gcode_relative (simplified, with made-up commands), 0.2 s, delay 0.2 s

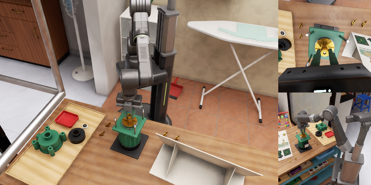R 302 514 222, 0 0 -100, -86 52 0, 24. Base. Camera 553 1203 1037, -29 -68 -67, -92 38 2

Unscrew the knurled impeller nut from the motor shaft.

G91 G1 X0.0 Y0.0 Z0.0 A0.0 B0.0 C-0.9 S39.4
